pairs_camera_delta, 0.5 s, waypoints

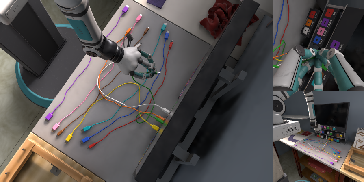R 59 -75 1092, 80 33 50, 27 55 -79, 4, tips 0 -17 145, 6 -7 144, 6 4 144, -5 4 143, -15 0 147. Base. Camera 1274, 1 -22 -98

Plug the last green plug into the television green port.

position x=-12 y=+41 z=-29 rotation rx=-1.7 ry=+8.0 rz=+19.7 grip=-4 thumb thumb_x=-1 thumb_y=+13 thumb_z=-8 index index_x=-14 index_y=+9 index_z=-11 middle middle_x=-12 middle_y=-12 middle_z=-11 ring ring_x=+10 ring_y=-11 ring_z=-10 little little_x=+24 little_y=-3 little_z=-14 | base forward=+0 left=+0 turn_left=+0.0
